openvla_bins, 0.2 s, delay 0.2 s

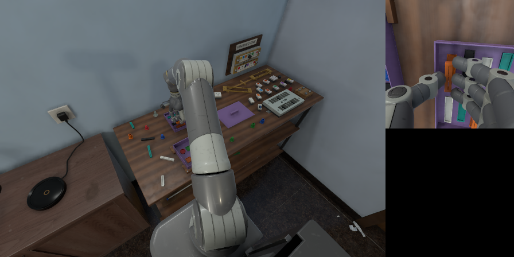R -78 -56 1072, 8 74 67, -50 -55 67, 9, tips 0 -19 175, 30 13 178, 0 13 178, -30 13 178. Base. Camera 843, 0 -65 -76

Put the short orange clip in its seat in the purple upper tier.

128 133 133 130 129 129 0 128 128 128 128 128 128 128 128 128 128 128 128 128 128 128
